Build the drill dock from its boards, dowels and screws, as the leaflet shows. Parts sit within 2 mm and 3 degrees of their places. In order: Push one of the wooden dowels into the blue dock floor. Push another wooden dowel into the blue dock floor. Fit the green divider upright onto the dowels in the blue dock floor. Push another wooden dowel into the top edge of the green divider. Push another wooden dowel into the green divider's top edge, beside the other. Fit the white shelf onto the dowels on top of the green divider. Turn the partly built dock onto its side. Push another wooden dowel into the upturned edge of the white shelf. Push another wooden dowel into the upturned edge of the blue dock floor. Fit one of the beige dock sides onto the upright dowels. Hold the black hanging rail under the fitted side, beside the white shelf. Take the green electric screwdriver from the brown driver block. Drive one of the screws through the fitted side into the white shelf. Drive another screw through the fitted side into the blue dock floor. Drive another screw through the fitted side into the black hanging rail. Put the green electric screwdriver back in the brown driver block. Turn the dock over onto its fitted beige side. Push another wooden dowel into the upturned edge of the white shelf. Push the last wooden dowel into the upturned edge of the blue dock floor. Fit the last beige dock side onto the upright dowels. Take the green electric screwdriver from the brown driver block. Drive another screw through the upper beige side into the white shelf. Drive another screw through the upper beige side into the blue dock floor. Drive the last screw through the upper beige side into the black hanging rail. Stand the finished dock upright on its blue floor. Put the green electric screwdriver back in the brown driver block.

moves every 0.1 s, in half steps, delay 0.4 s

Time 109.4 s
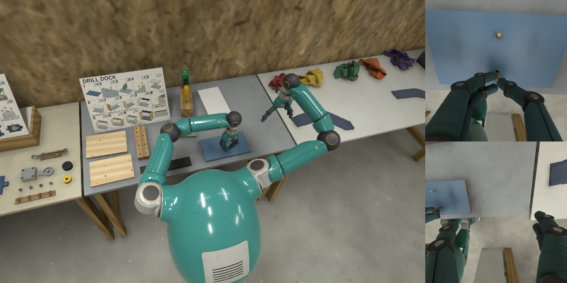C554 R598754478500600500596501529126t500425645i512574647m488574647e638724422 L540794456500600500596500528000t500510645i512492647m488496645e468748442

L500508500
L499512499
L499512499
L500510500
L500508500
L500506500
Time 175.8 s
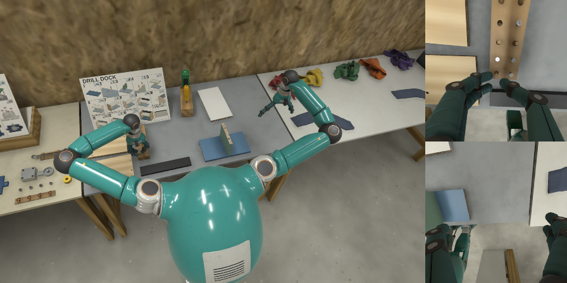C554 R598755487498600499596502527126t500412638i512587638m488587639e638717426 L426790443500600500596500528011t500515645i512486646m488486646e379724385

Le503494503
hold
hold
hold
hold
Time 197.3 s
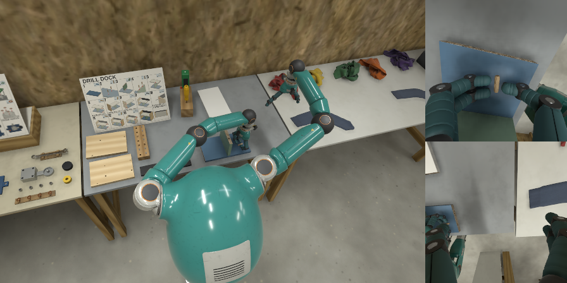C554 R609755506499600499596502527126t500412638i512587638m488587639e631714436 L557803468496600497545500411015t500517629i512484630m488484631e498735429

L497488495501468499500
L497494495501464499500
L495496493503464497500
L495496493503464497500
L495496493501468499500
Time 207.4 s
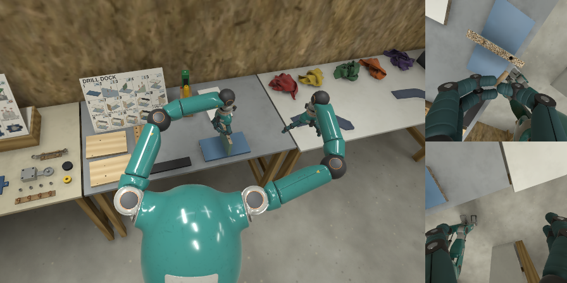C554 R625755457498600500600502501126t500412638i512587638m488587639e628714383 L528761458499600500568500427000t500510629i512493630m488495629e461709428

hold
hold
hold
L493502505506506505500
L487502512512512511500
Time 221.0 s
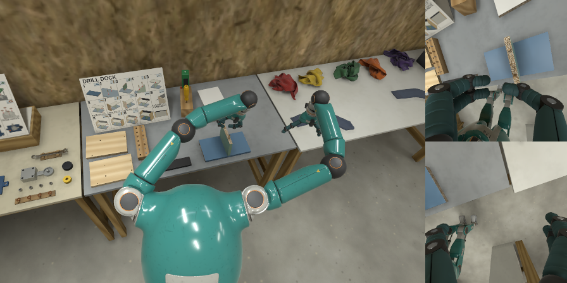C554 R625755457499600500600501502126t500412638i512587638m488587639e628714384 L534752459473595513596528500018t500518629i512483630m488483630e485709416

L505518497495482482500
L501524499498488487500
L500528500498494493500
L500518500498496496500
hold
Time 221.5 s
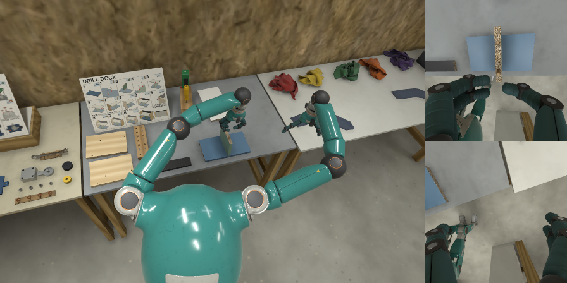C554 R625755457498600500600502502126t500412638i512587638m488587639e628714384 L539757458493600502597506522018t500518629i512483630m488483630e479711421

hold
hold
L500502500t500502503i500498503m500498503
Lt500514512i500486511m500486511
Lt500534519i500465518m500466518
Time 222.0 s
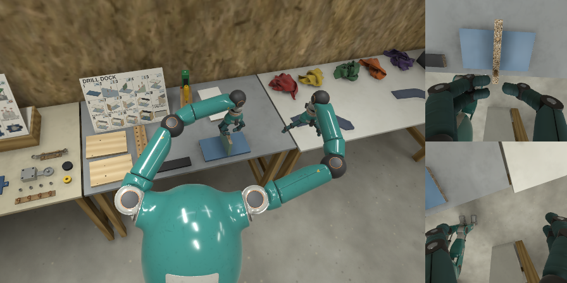C554 R625755457498600500600502501126t500412638i512587638m488587639e628714384 L540761458500600500596500529018t500518629i512483630m488483630e473713424

Lt500548514i500456514m500456514
Lt500541505i500461506m500461506
Lt500526498i500476499m500475499
Li500486497m500486497
Li500493498
Lm500497499
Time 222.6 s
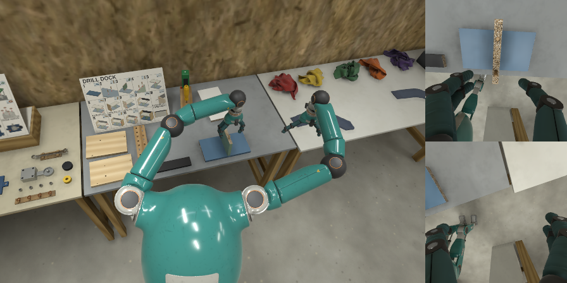C554 R625755457498600500600502502126t500412638i512587638m488587639e628714384 L540762458500600500596500529095t500557649i512446649m488445649e473713424

L500506500t500492500i500509500m500508500
L500520500t500489499i500512500m500512500
L499538501500502500500t500489499i500512500m500511500
L499550501t500492499i500511499m500510499
L499558501t500493500i500511500m500511500
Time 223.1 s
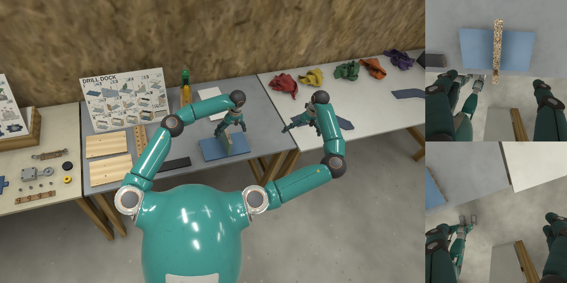C554 R625755457498600500600502502126t500412638i512587638m488587639e628714384 L540762458500600500596500529126t500574646i512427646m488426647e473713424

L500560500t500494500i500512500m500511500
L500560500t500494500i500513500m500512500
L500560500t500493500i500512500m500512500
L500560500t500492500i500510500m500512500
L500560500t500491500i500505500m500505500
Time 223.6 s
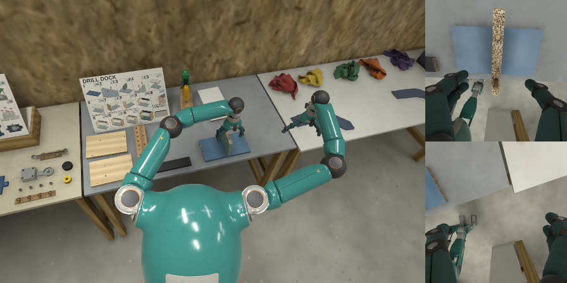C554 R625755457498600500600502502126t500412638i512587638m488587639e628714384 L540774458500600500596500528096t500559646i512446646m488445647e472718427

L501552499t500491500i500503500m500504500
L500538500t500491500m500502500
L500530500t500499500i500504500m500505500
L499534499t500482497i500517497m500517497
L499536499t500496500i500503500m500503500
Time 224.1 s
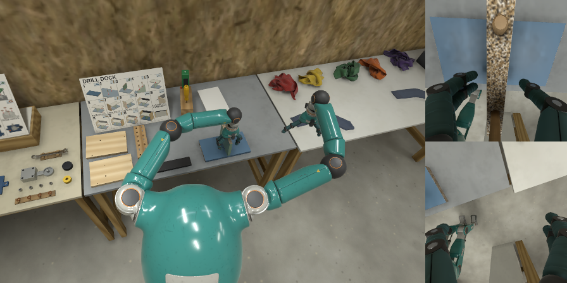C554 R625755457498600500600502502126t500412638i512587638m488587639e628714384 L540790458500600500596500528071t500548646i512460647m488460647e471727429

L499538499t500499500i500496500m500496500
L499538499
hold
hold
hold
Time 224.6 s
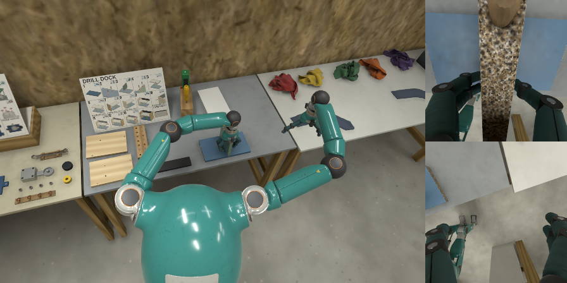C554 R625755456499600500600501501126t500412638i512587638m488587639e628714384 L540794458501600501596499528048t500535645i512469646m488469646e470730430

hold
L497538500
L497542500
L499542499
L499542499
L497542500
hold
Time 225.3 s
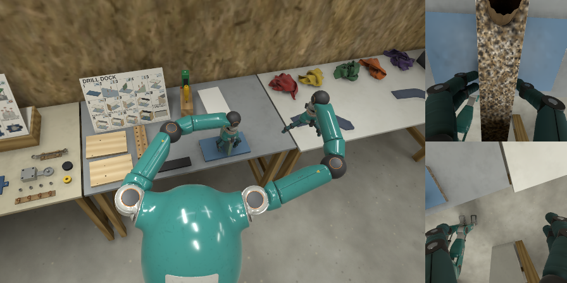C554 R625755456499600500600501502126t500412638i512587638m488587639e628714384 L540795458501600501596499528060t500539645i512462646m488462646e471730430

hold
L496544499
hold
hold
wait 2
L499516499
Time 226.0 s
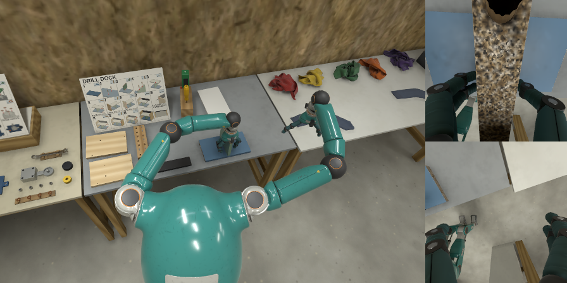C554 R625755456499600500600501502126t500412638i512587638m488587639e628714384 L540795458501600501596498528060t500539645i512462646m488462646e470731430

L497484500
L499440501
L500396500
L500384497
L498396493
L495424479497500497500
L489452464496502496500
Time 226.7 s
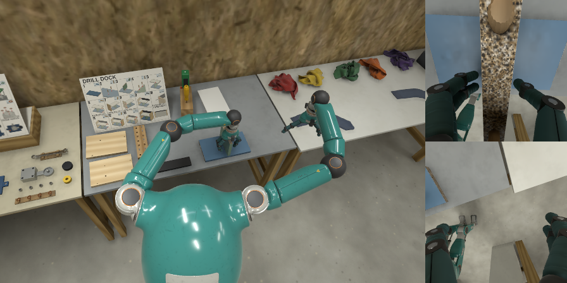C554 R626756457498600500600502502126t500412638i512587638m488587639e628714384 L540790458500600500596500528060t500539645i512462646m488462646e471728429

L473472452494502492500e443472513
L452480446494502489500
L421486462494500489500
L397492483495500490500
L385498499498500493500
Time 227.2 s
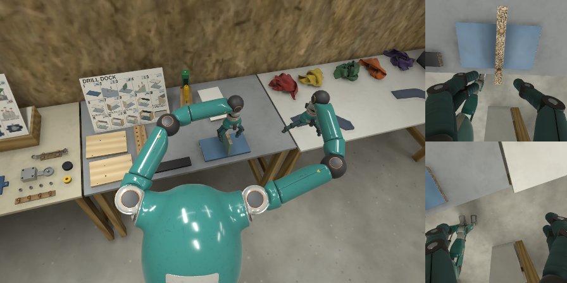C554 R626755457498600500600502502126t500412638i512587638m488587639e628714384 L539766454502600499596498527060t500539645i512462646m488462646e468715427

L383500508498500496500
L382504512500500497500
L383506514
L382506512e395506470
L382508509501500501500
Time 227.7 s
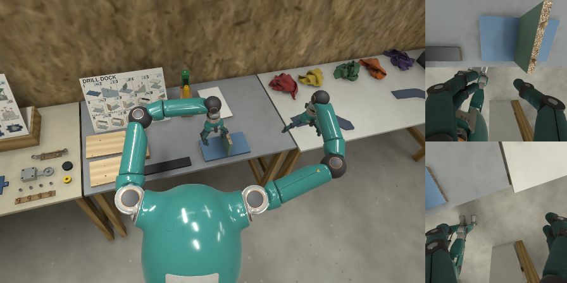C554 R625755457498600500600502502126t500412638i512587638m488587639e628714384 L517762446511599496596490527060t500539645i512462646m488462646e438711432

L384510504
L385510499502500504500
L385510494500500506500
L386510486500500506500e417506437
L385512478500500506500e422500428
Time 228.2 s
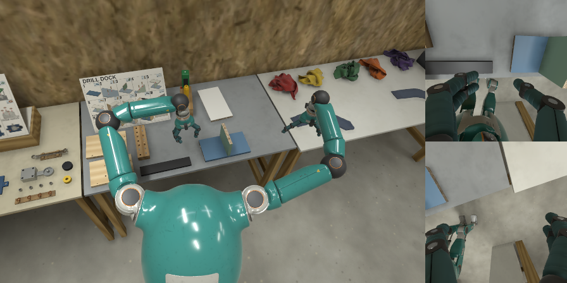C554 R625755457498600500600502502126t500412638i512587638m488587639e628714384 L484763449513599498596488527060t500539645i512462646m488462646e407714425

L389512471500498506500
L392512462502498507500
L394512453502500507500
L398512446499500507500
L405512442499500507500
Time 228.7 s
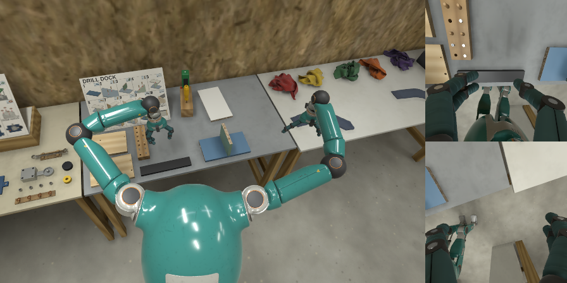C554 R625755457498600500600502502126t500412638i512587638m488587639e628714384 L452766447509600499596491526060t500539645i512462646m488462646e383716409

L417512439499500507500
L432510444
L449506457499498504500
L467504471499498504500
L484504485
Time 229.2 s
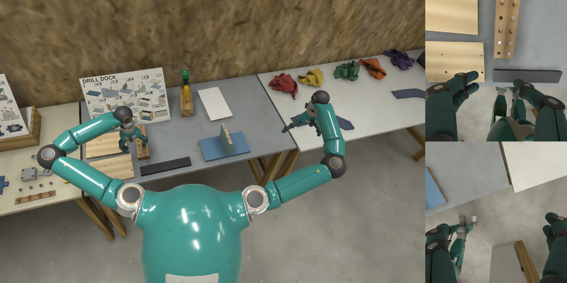C554 R625755457498600500600502502126t500412638i512587638m488587639e628714384 L423769434504600501596496527060t500539645i512462646m488462646e366717383

L494502495
hold
hold
B501500501
B504500508
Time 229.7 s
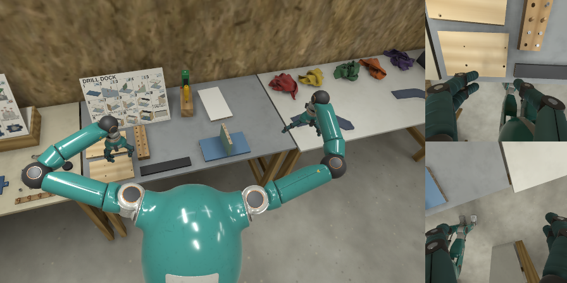C554 R625755457498600500600502502126t500412638i512587638m488587639e629714384 L411771423500600500596500528060t500539645i512462646m488462646e362717366

B511502520
B519503535
B526505548
B531506559
B535507567
B538507571
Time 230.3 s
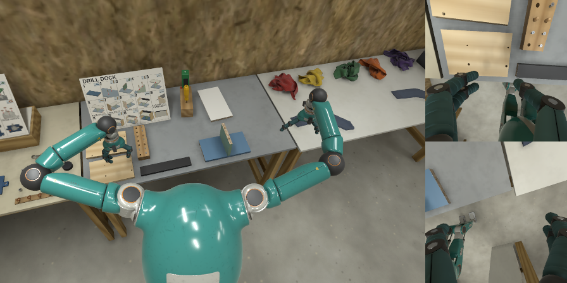C554 R622755462498600500600502504126t500412638i512587638m488587639e627714389 L408771422500600500595500531060t500539645i512462646m488462646e361717365

B538507571
B537507569
B534507565
B530506557
B524505545
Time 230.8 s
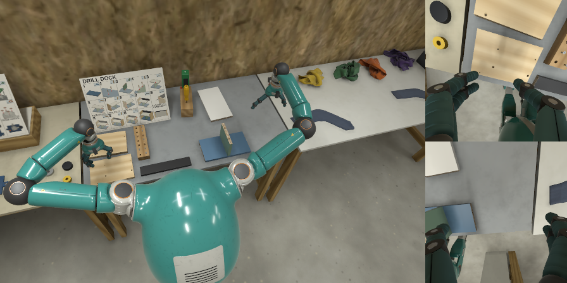C554 R585755504498600499596502527126t500412638i512587638m488587639e606714434 L386771417500600500586500551060t500539645i512462646m488462646e353717350

B517503532
B509501518
hold
hold
hold
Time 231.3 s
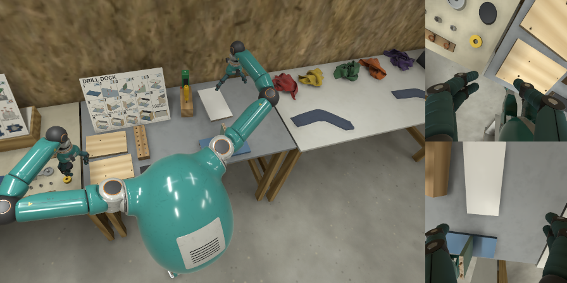C554 R539756537499600499588501548126t500412638i512587638m488587639e576714474 L365771407500600500572500570060t500539645i512462646m488462646e348717334

hold
hold
R511502488500512500500t500498498i500502498m500502498
R523504472500524500500
R533504463500536500500i500502499
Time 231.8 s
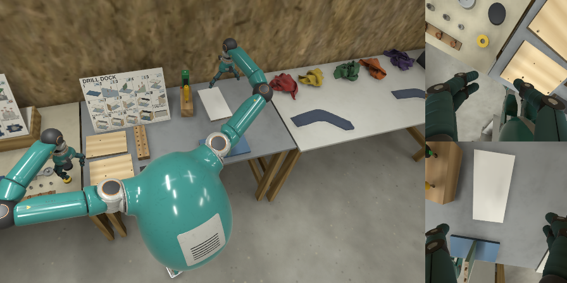C554 R533755540499600499586502551126t500412638i512587638m488587639e571714478 L363771404500600500570500572060t500539645i512462646m488462646e348717331

R537506458499544499500
R539508460499548499500
R536508465499548499500
R528508474499544499500
R523506483500538500500
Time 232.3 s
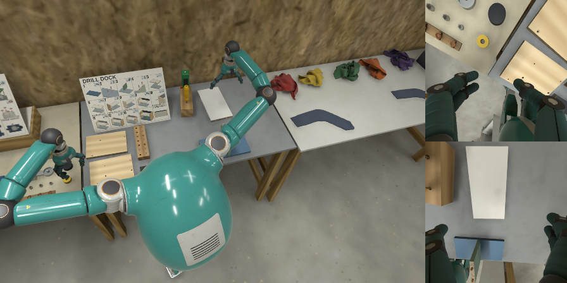C554 R537756535499600500593501536126t500410636i512589637m488589637e576716474 L362771405500600500570500572060t500539645i512462646m488462646e348717331

R518506489500532500500
R515506492500528500500
R512504495499524499500
R510504498499522499500
R508504500500520500500
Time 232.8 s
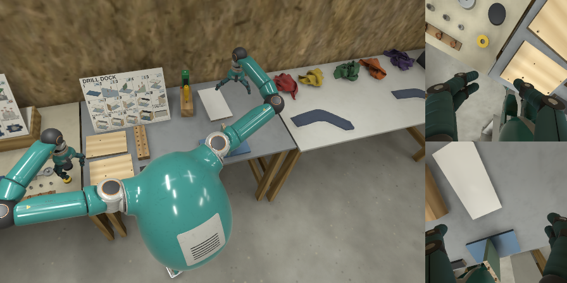C554 R545758527499600500600501494126t500410636i512589637m488589637e584719466 L362771405500600500570500572060t500539645i512462646m488462646e348717331

R508504500500520500500
R507504501500520500500
R506504503500520500500
R507504504500520500500
R507504504500520500500
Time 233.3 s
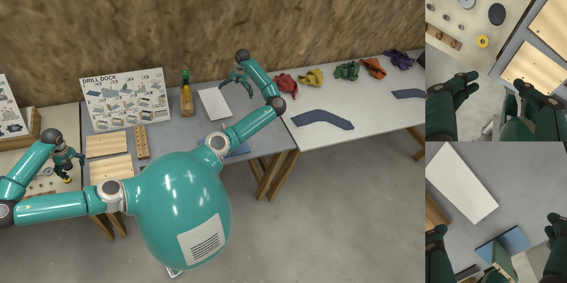C554 R549759526500600499596500471126t500410636i512589637m488589637e586720463 L362771405500600500570500572060t500539645i512462646m488462646e348717331

R504504504500520500500
R504504504500520500500
R505504507500520500500
R505506510500520500500
R503506511500522500500
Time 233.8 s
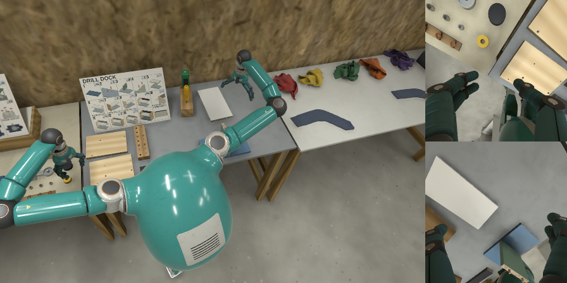C554 R551761526500600499588500453126t500410636i512589637m488589637e587720463 L362771405500600500570500572060t500539645i512462646m488462646e348717331

R502506513499526499500
R502506515501530499500
R502508518501534499500
R500510524500540500500
R498512533500544500500
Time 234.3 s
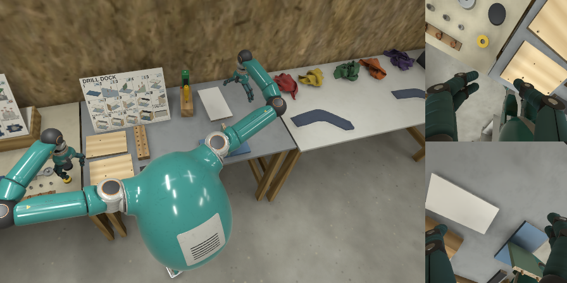C554 R552762528499600499577500437126t500410636i512589637m488589637e586720463 L362771405500600500570500572060t500539645i512462646m488462646e348717331

R495514539501546499500
R491514540501548499500
R488514543500550500500
R487516545500548500500
R481516548501548499500e461492535
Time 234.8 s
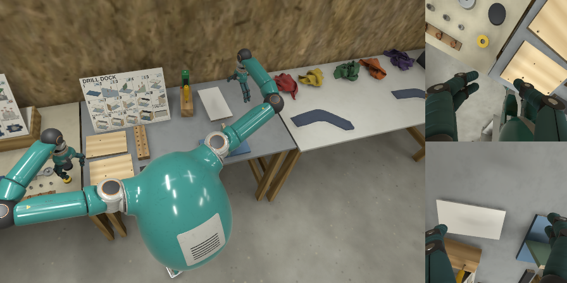C554 R552764535500600499551500414126t500410636i512589637m488589637e583719467 L362771405500600500570500572060t500539645i512462646m488462646e348717331

R479516548501548499500
R476512548503548500500
R474518547501548499500
R469518547501548499500
R467518546501548499500
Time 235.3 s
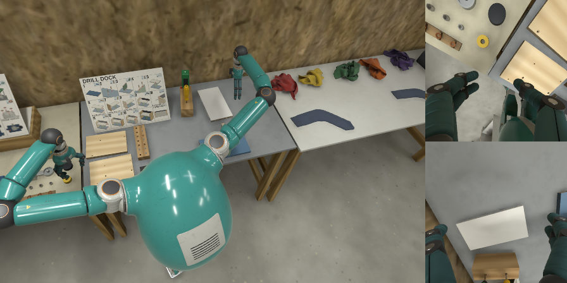C554 R549769547500600499507499400126t500410636i512589637m488589637e574717477 L362771405500600500570500572060t500539645i512462646m488462646e348717331

R464520543503548500500
R461520540503548500500
R458520538501548499500
R454520534501550499500
R452522527503550500500
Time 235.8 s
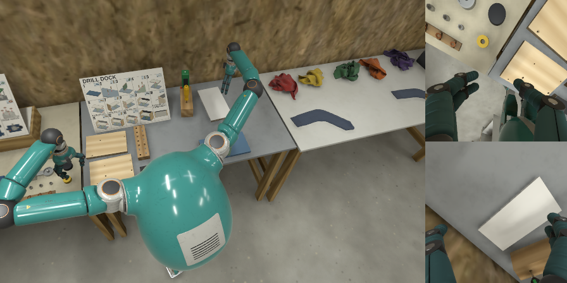C554 R541773560501600500461500408126t500410636i512589637m488589637e560718487 L362771405500600500570500572060t500539645i512462646m488462646e348717331

R450522520503548500500
R451522513501544501500
R452524508501540501500
R462528504500532500500e475506504
R475534501501522499500
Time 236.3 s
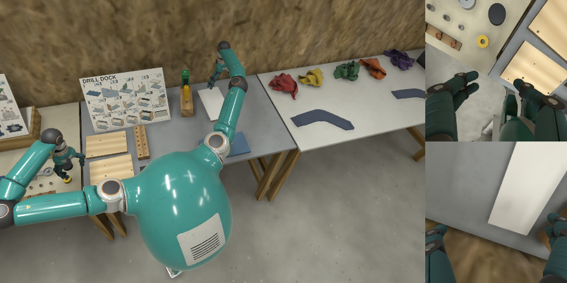C554 R529779569501600500424501436126t500410636i512589637m488589637e544722496 L362771405500600500570500572060t500539645i512462646m488462646e348717331

R487538499500512500500
R496540499500504500500
R500522500
R500506500
hold
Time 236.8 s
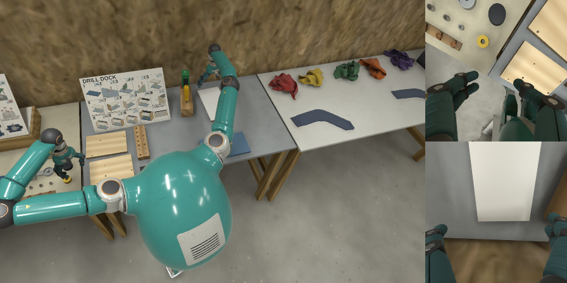C554 R517786571502600501406502465126t500410636i512589637m488589637e536725498 L362771405500600500570500572060t500539645i512462646m488462646e348716331

R500500500
hold
hold
hold
hold
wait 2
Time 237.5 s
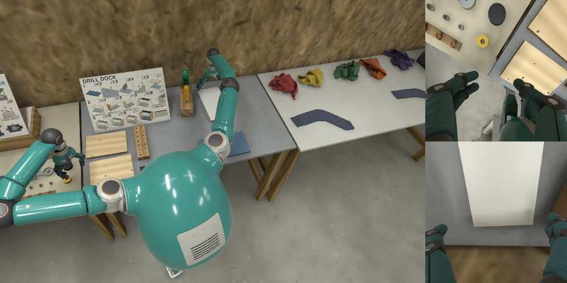C554 R517792571502600501406502466126t500410636i512589637m488589637e536727499 L362771405500600500570500572060t500539645i512462646m488462646e348716331

hold
R499508499
R497518497
R494530497
R494536497500498500500
R496536499
R499532499
R500526500
R500518500
R500510500
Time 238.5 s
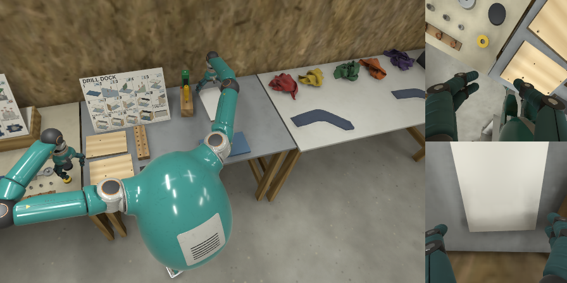C554 R516798570502600501406502466126t500410636i512589637m488589637e536729499 L362771405500600500570500572060t500539645i512462646m488462646e348716331

hold
hold
R500500500
R500502500
hold
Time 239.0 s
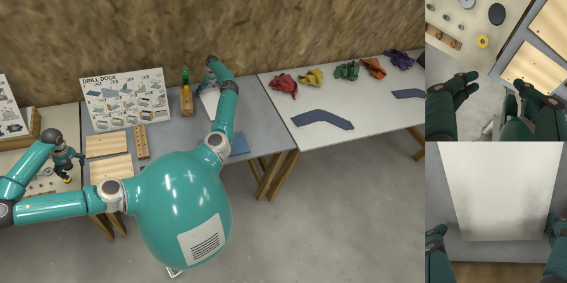C554 R516804570502600501406502465126t500410636i512589637m488589637e536732499 L362771405500600500570500572060t500539645i512462646m488462646e348716331

R500502500
R500502500
R500502500
R500502500
hold
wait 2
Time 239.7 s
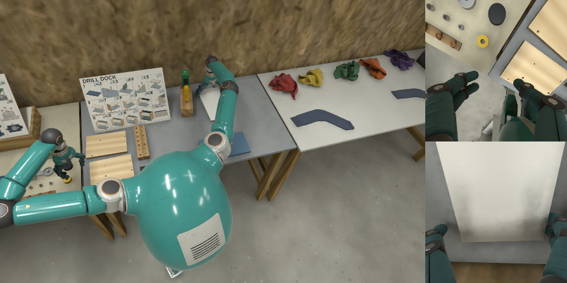C554 R516804570502600501406502465126t500410636i512589637m488589637e536732499 L362771405500600500570500572060t500539645i512462646m488462646e348716331

R500496500
R501494499
hold
hold
hold
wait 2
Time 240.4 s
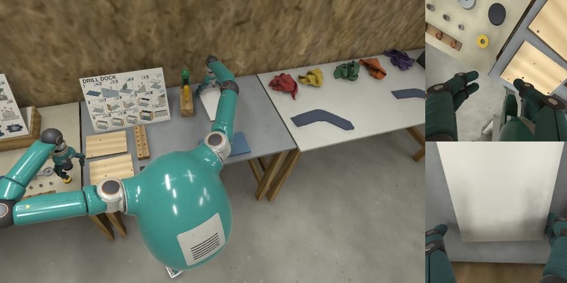C554 R516804570502600501406502465126t500410636i512589637m488589637e536732499 L362771405500600500570500572060t500539645i512462646m488462646e348716331

R499500501
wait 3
Rt500503503i500494504m500496503
hold
Rt500504503m500496503
R500500500t500506504i500500499m500496503
Rt500506504i500501499m500496503
Rt500505503m500498501
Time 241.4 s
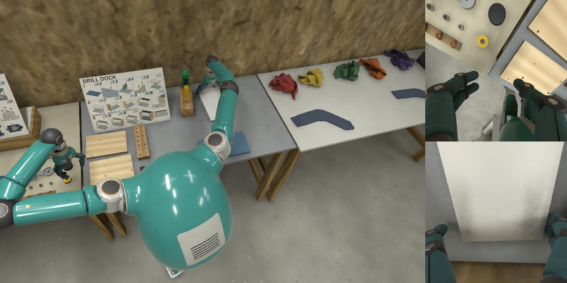C554 R516804570502600501406502465126t500411636i512588638m488588637e536732499 L362771405500600500570500572060t500539645i512462646m488462646e348716331

Rt500505503m500500499
Rt500504502i500501499m500501499
hold
Rt500503502m500501500
Ri500502499
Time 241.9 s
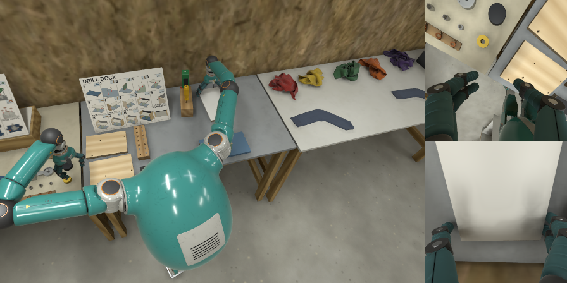C554 R516804570502600501406502465126t500418642i512586639m488584641e536732499 L362771405500600500570500572060t500539645i512462646m488462646e348716331

Rt500502501
Rt500502501
hold
hold
hold
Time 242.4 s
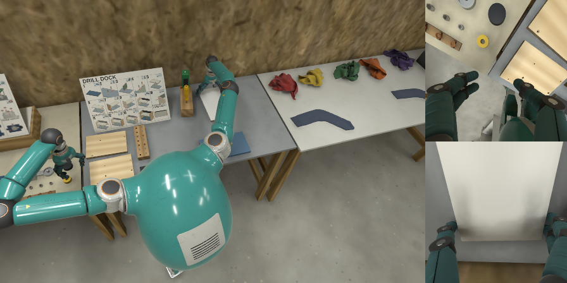C554 R516804570502600501406502465126t500424645i512588638m488586640e536732499 L362771405500600500570500572060t500539645i512462646m488462646e348716331

hold
hold
Ri500497502m500495503
Rt500517505i500486507m500483507
Rt500538506i500471510m500469510
Rt500553502i500461510m500458509
Rt500552502m500458509
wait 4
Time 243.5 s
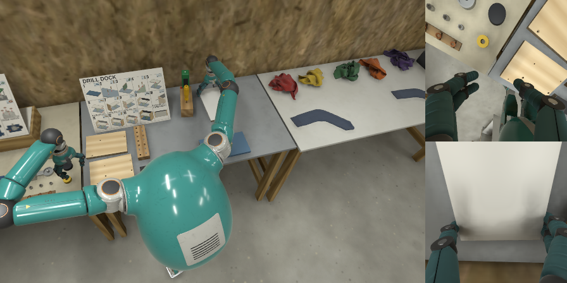C554 R516804570502600501406502465126t500430647i512581641m488581642e536732499 L362771405500600500570500572060t500539645i512462646m488462646e348716331

R500490500504500501500 Lt500492500i500508500m500508500
R500476497512500505500 Lt500496499i500503500m500503500
R503456494520500507500 Lt500480496i500515498m500515498
R505442491526500510500 Lt500495500i500505500m500505500
R505430488532500512500 Lt500497501i500504501m500504501
R504424487535500515500 Lt500497500i500503500m500504500
R498424482536496516500 Lt500478492i500517495m500517495
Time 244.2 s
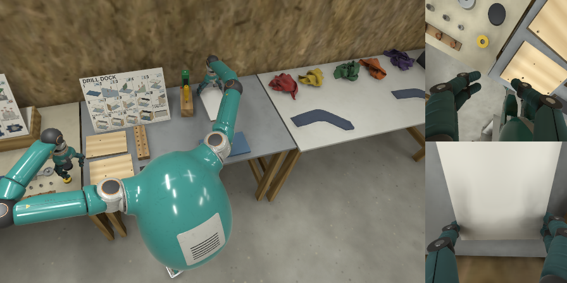C554 R516800570500600507406502465126t500430647i512581641m488581642e541729498 L362771405500600500570500572051t500534645i512466646m488466646e348716331

R492428479536492516500 Lt500495499i500504499m500505499
R489432477536488516500 Lt500506502i500497501m500497501
R486436474535484518500 Li500492503
R486442471532482518500
R486448471529480518500
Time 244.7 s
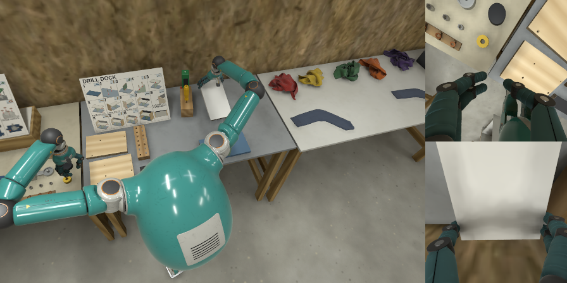C554 R516781567488592538407502465126t500430647i512581641m488581642e564718485 L362771405500600500570500572018t500516641i512480644m488481644e348716331

R487452472529476518500
R491458474528476520500
R496464475525474520500
R499468475522472520500e532520459
R503472479521474521500e528524463
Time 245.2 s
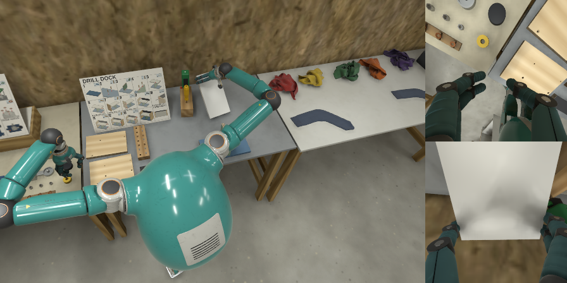C554 R512764561466572561413501450126t500430647i512581641m488581642e581718470 L362771405500600500570500572035t500526645i512474646m488475646e348716331

R506474484520476520500
R513480488518478519500i500466509m500457509
R515480489517478520500
R517484493515478519500
R520486496514476520500e507556493
